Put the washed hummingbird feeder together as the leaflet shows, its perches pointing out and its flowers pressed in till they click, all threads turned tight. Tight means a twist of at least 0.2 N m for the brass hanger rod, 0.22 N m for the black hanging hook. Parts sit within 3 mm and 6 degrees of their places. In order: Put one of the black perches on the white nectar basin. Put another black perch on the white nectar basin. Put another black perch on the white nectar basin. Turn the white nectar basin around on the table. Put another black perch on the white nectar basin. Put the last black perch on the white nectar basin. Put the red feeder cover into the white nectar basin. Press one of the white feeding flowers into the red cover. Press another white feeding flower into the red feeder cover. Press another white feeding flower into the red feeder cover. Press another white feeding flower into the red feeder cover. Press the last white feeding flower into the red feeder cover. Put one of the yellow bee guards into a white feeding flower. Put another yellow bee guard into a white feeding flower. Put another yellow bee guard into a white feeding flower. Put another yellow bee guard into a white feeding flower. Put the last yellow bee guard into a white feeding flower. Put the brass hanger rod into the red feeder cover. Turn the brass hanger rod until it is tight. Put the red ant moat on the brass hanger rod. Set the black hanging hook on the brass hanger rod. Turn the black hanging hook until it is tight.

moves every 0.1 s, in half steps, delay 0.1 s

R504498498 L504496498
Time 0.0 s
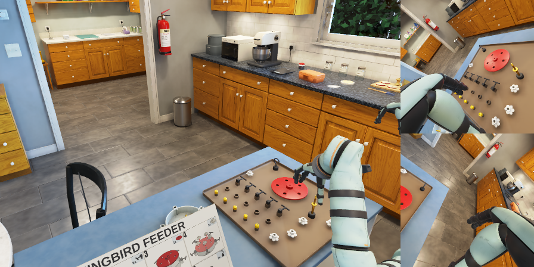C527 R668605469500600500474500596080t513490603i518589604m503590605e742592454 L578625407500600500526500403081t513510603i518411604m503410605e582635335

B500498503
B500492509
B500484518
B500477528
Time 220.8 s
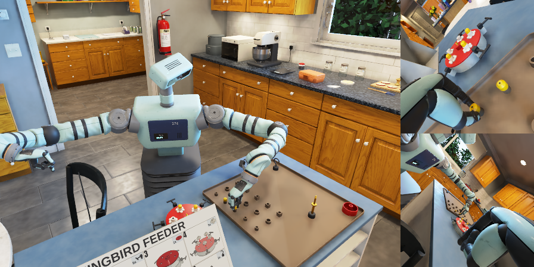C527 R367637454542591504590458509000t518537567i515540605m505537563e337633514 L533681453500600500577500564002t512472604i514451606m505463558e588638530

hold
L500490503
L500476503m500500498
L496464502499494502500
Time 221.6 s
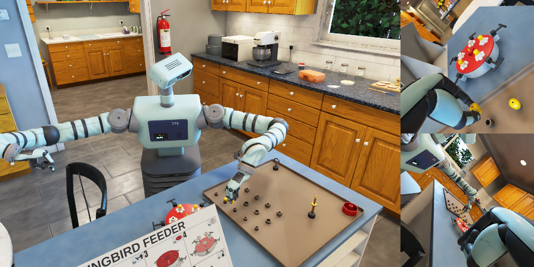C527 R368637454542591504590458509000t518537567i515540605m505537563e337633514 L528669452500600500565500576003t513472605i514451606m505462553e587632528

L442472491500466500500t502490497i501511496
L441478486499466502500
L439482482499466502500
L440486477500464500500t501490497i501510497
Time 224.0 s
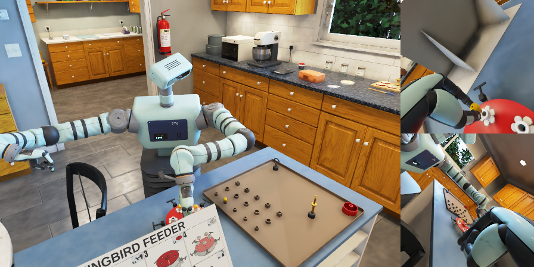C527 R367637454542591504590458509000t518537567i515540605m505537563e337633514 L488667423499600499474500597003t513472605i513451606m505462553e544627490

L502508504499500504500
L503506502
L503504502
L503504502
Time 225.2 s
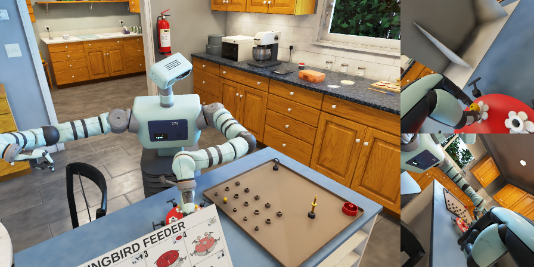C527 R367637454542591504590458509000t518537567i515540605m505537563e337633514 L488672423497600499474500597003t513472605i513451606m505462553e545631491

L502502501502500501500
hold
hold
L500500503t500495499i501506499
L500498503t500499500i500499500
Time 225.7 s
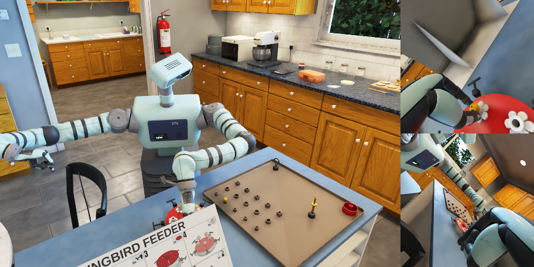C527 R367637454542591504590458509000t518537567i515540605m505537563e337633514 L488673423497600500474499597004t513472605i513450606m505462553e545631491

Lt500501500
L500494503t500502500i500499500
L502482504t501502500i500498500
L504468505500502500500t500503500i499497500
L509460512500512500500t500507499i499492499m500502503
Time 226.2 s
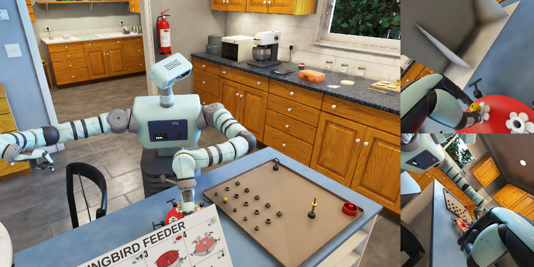C527 R367637454542591504590457509000t518537567i515540605m505537563e337633514 L488668424497600500476499597008t513475605i513447606m505462553e545629491

L517460520498524499500t500505499i500494499m500501503
L529468531500532500500t500503500m500501506
L536478539500536500500
L541486543500536500500
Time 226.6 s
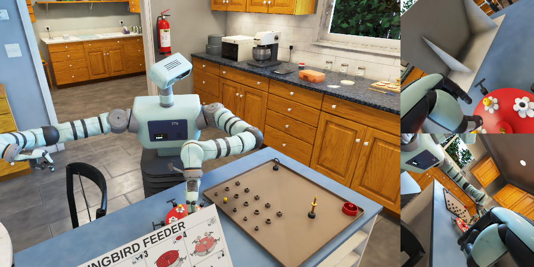C527 R367637454542591504590457509000t518537567i515540605m505537563e337633514 L493663429497600500497500600014t513480605i513442605m505464558e556628496

L539490544501536498500m500500502
L539492544501538498500m500500502
L539496544500538500500
L541498545502536501500m500500502
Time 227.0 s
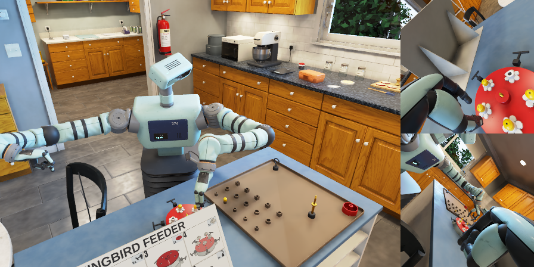C527 R367637454542590504590457509000t518537567i515540605m505537563e337633514 L502662439498600500525501597014t513480605i513442605m505464561e569629505

L540500547503536500500
L541500545501538498500
L541502545500538500500
L539504544500538500500
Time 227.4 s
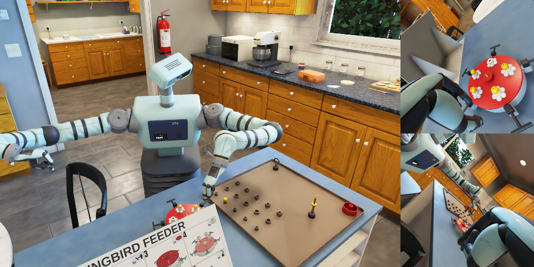C527 R367637454542590504590457509000t518537567i515540605m505537563e337633514 L510662449499600500551501586014t513480605i513442605m505464562e579631515

L539506544501538498500
L539508544503536500500
L538512543502536501500
L536518542500538500500
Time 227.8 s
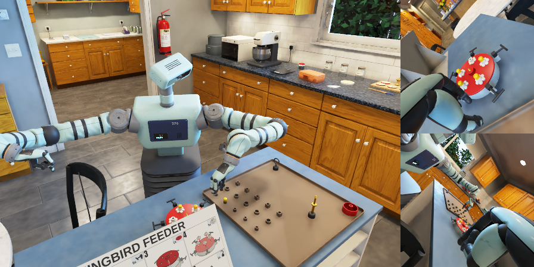C527 R367637454542590504590457509000t518537567i515540605m505537563e337633514 L519665458499600500573500568014t513480605i513442605m505464562e586632526

L536524539501538498500
L529534531501536498500
L520540523500534500500
L510526513502522501500
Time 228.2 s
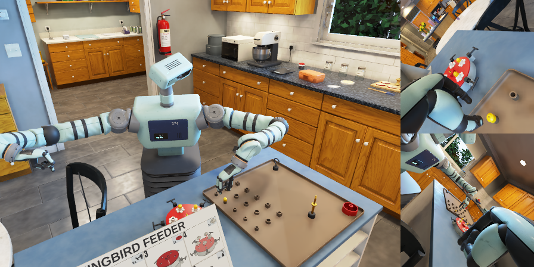C527 R367637454542591504590458509000t518537567i515540605m505537563e337633514 L525672465500600500589500545014t513480605i513442605m505464562e589635532

hold
hold
L500498503
L500502503
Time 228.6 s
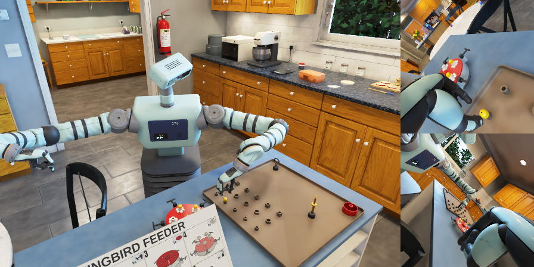C527 R367637454542591504590458509000t518537567i515540605m505537563e337633514 L525673465500600500591500542014t513480605i513442605m505464562e589636532

L499516502498500499500
L498528499
L500530500
L500526503
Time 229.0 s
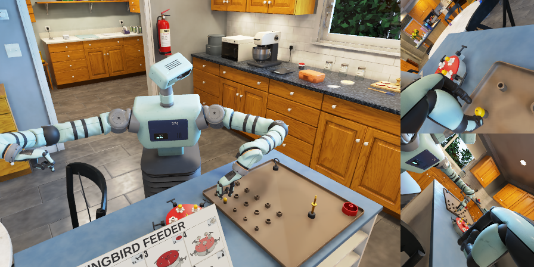C527 R367637454542591504590458509000t518537567i515540605m505537563e337633514 L525680465500600500591500542014t513480605i513442605m505464562e589639532

L500514503
hold
hold
Lt500496500i500502500
Lt500494500i500504500
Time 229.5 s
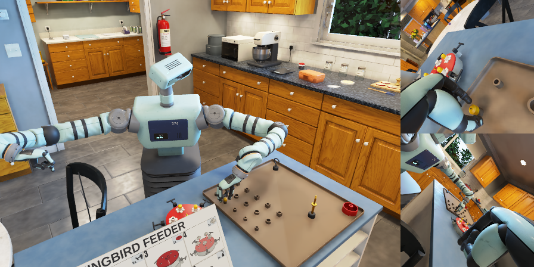C527 R367637454542591504590458509000t518537567i515540605m505537563e337633514 L525681465500600500591500542013t513479605i513442605m505464562e589640532

Lt500494500i500504500
Lt500494500i500505500
Lt500495500i500505500
Lt500500499i500505500
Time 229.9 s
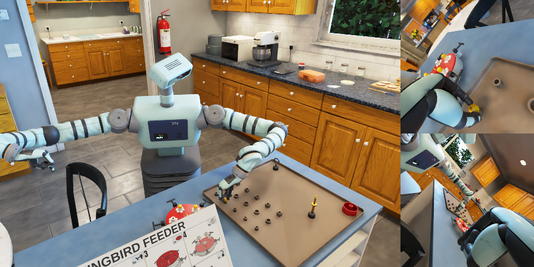C527 R367637454542591504590458509000t518537567i515540605m505537563e337633514 L525681465500600500591500542005t513473605i513447605m505464562e589640532

Li500505500
Lt500496499i500502499
Lt501491498i501505498m500500499
Lt501487497i501507497m500500497
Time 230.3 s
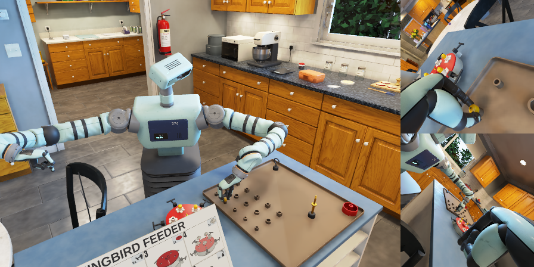C527 R367637454542591504590458509000t518537567i515540605m505537563e337633514 L525681465500600500591500542003t513473605i513450605m505464562e589640532

hold
Li501508497m500500497
Lt501490497m500500497
hold
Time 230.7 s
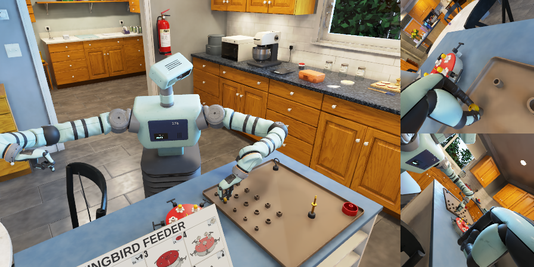C527 R368637454542591504590458509000t518537567i515540605m505537563e337633514 L525681465500600500591500542002t513472605i513450605m506464558e589640532

hold
L500484503m500500497
L499468502500498500500
L496458495500494500500
L492452484500490500500m500499498
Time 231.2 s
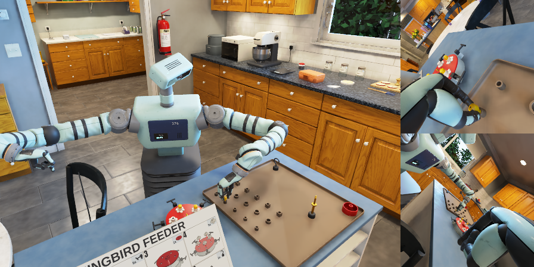C527 R368637454542591504590458509000t518537567i515540605m505537563e337633514 L524677464500600500590500543002t513471604i513449605m506464555e589637531

L479450462500486500500
L463454440500482500500
L448464429500478500500
L438472429498476499500
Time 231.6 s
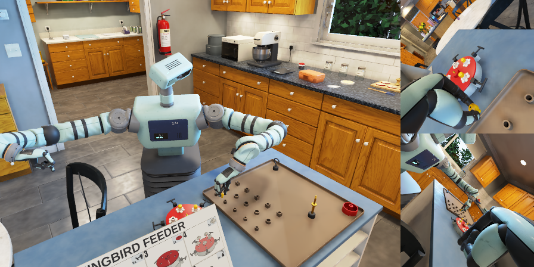C527 R368637454542591504590458509000t518537567i515540605m505537563e337633514 L518667454500600501584499554003t513471604i513449605m506463553e582635519

L429480435497476500500
L421486441497478500500
L417492451497478500500
L411494459497476500500
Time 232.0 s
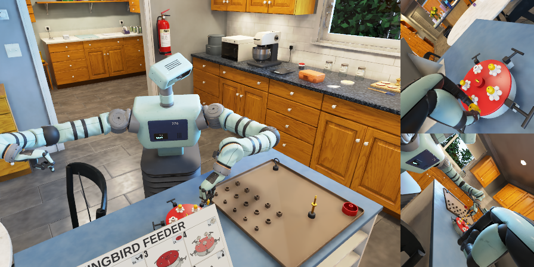C527 R367637454542591504590458509000t518537567i515540605m505537563e337633514 L502664439501600501574499567003t513471604i513449605m506463553e568634504

L407498468497476500500
L408502479497478500500
L421510489497482500500
L441514496497486500500
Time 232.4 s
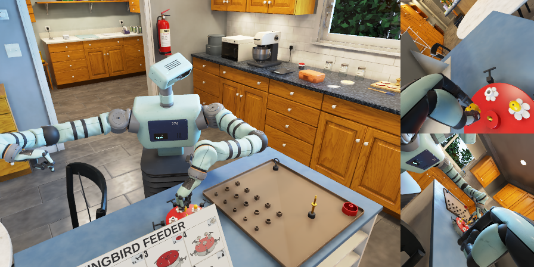C527 R367637454542591504590458509000t518537567i515540605m505537563e337632514 L482664432501600501561499579003t513471604i513449605m506463553e553632494

L468510499499490502500
L492502501
hold
hold
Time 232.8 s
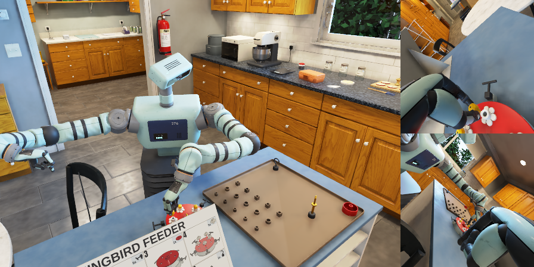C527 R367637454542591504590458509000t518537567i515540605m505537563e337633514 L476666432500600501556499583003t513471604i513449605m506463553e550633493

hold
L502500504
L504504505
L504506505
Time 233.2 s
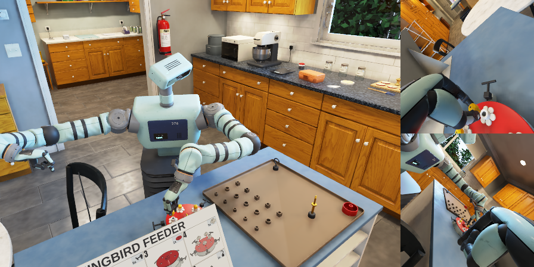C527 R367637454542591504590457509000t518537567i515540605m505537563e337633514 L476667432500600500557500582003t513471604i513449605m506463553e550633493

L504506505
L502506504502500501500
L502506501
L502504501
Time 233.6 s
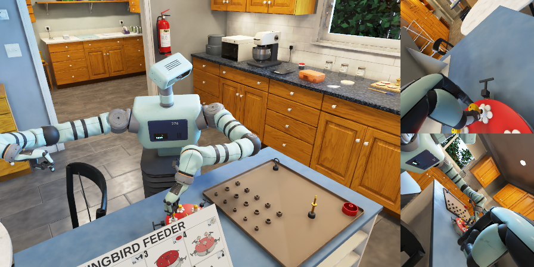C527 R367637454542591504590458509000t518537567i515540605m505537563e337633514 L476669432500600501557499582003t513471604i513449605m506463553e550635493

L502504504
L502504504
L503504502
L500506503
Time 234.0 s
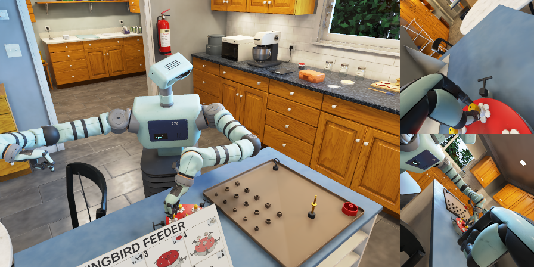C527 R367637454542591504590458509000t518537567i515540605m505537563e337633514 L476670432500600501557499582003t513471604i513449605m506463553e550635493

L500508503
L503508502
L503506502
L502504504
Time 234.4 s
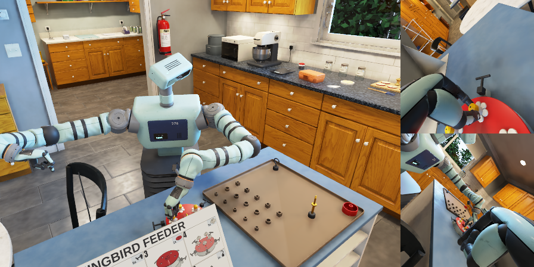C527 R367637454542591504590458509000t518537567i515540605m505537563e337633514 L476673432500600501557499582003t513471604i513449605m506463553e550637493

hold
hold
L502500501
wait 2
Lt501495499i501504499
Lt500501500i500501500
L503498502i500499500
L503496502t500501500i500498500
L500484503t500502500i500498500
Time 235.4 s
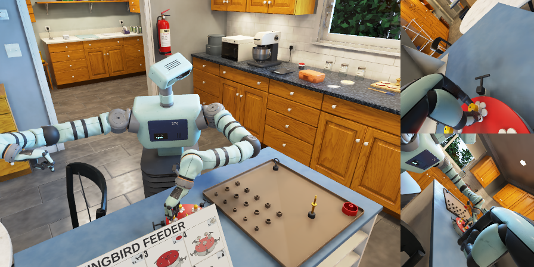C527 R367637454542591504590457509000t518537567i515540605m505537563e337633514 L476673432500600501557499582005t513473605i513448605m506463553e551637493

L500470503t500503500i500497500
L502460504t500506500i500495500m500500502
L502458504i500496500m500500505
L502472501
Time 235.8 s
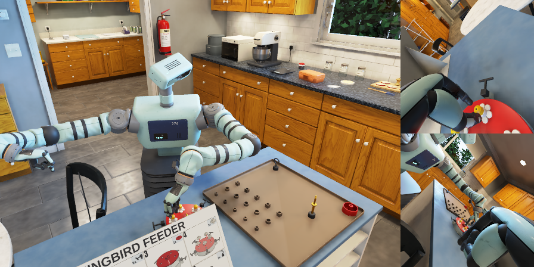C527 R367637454542591504590458509000t518537567i515540605m505537563e337633514 L476667432500600501557499582011t513477605i513444605m506463554e550633493

Lm500500505
Lm500500504
L502498504m500500502
Lm500500502
